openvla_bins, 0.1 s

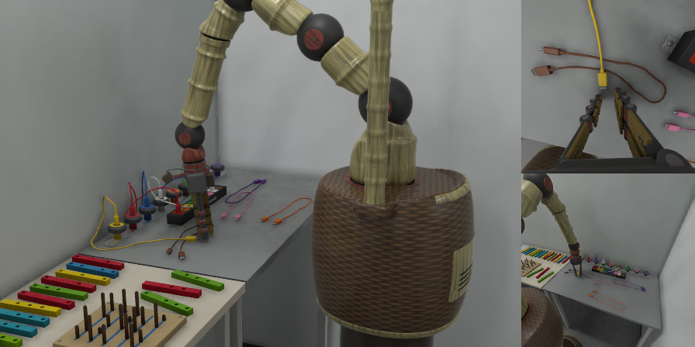R -157 159 1986, 12 95 29, -7 -28 96, 26. Base. Camera 734, 0 -96 -28

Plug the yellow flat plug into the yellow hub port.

128 129 128 128 128 128 50 128 128 128
